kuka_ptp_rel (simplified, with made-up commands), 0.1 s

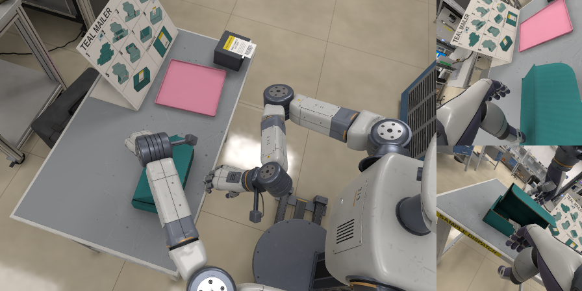R joints 65 23 -74 128 28 -109 83, 458 -18 74, 13 0 -99, 99 2 13, 44, tips 15 17 124, 21 76 125, 4 77 125, -12 77 122, -28 79 109. L joints 93 10 -84 61 80 -67 0, 687 -24 142, 5 19 -98, -65 75 12, 86, tips 15 4 125, 21 -98 125, 4 -97 126, -12 -98 121, -28 -98 106. Torso joints 586. Base. Camera 435 288 994, 7 -44 -89, -95 -30 7

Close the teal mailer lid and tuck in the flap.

R: PTP_REL {A1 0.02, A2 -0.08, A3 0.04, A4 -0.01, A5 0.03, A6 -0.08, A7 0.00}
R: GRIP(43.9)
L: GRIP(85.9)
